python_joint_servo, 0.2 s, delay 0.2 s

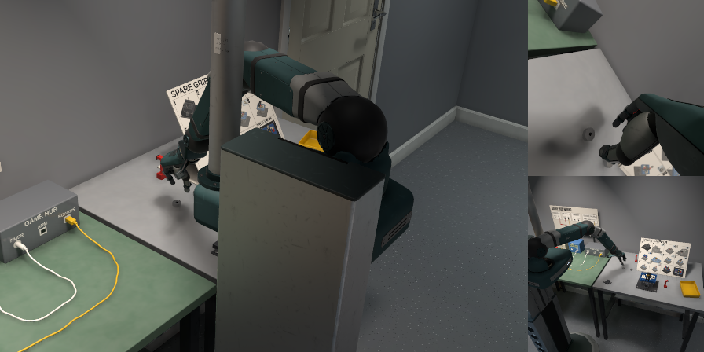R joints -66 84 61 -7 -26, 343 642 69, 30 1 -96, 5 100 2, 24, tips 15 20 125, 15 74 126, 6 44 74. Torso joints 909. Base. Camera -867 -459 1017, 72 49 -49, 59 -81 6
arm.servo_j([-1.158, 1.472, 1.063, -0.118, -0.462])
arm.gripper.move(0.024)
arm.move_thumb(0.015, 0.020, 0.125)
arm.move_index(0.015, 0.074, 0.126)
arm.move_middle(0.006, 0.044, 0.074)
torso.move(0.909)
base.move(0.000, 0.000, 0.000)

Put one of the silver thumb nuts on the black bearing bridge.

arm.servo_j([-1.180, 1.545, 0.978, -0.101, -0.515])
